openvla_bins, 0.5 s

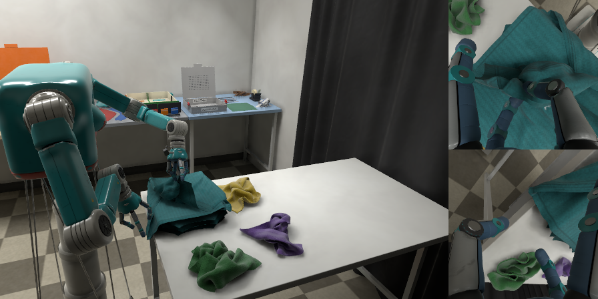R -305 262 1200, 32 81 50, 87 -46 18, 50, tips 0 -32 123, 94 0 110, 0 32 123, -96 0 108. L -192 122 1371, 3 99 -10, -93 -1 -37, 0, tips 0 8 121, 75 0 122, 0 -6 119, -75 0 122. Base. Camera 1615, 3 -92 -39

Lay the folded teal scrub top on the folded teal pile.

118 132 162 131 130 124 102 128 128 128 128 128 128 128 128 128 128 128 128 128 128 128 128 128 128 0 128 128 128 128 128 128 128 128 128 128 128 128 128 128 128
